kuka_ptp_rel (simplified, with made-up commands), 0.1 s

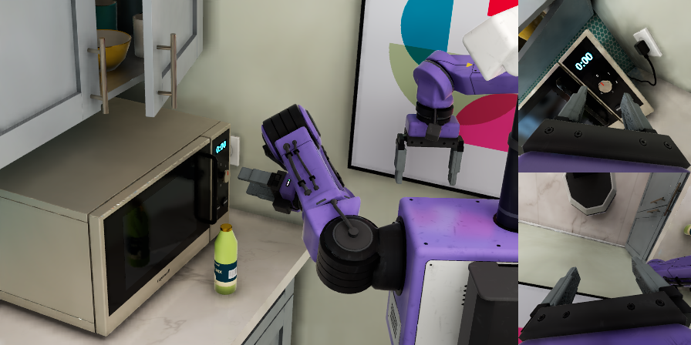R joints 145 1 60 86 122 92 -145, 420 62 1128, 0 0 -100, 0 100 0, 94. L joints 113 20 24 88 6 118 49, 625 406 1000, 44 90 0, 55 -27 -79, 62. Torso joints 745. Camera -1091 408 1875, 90 -1 -44, 0 -100 3

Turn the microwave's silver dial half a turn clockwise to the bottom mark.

R: PTP_REL {A1 0.02, A2 0.06, A3 0.00, A4 0.07, A5 0.00, A6 -0.03, A7 0.01}
L: PTP_REL {A1 -0.52, A2 1.32, A3 0.82, A4 -0.91, A5 -0.84, A6 -0.72, A7 2.76}
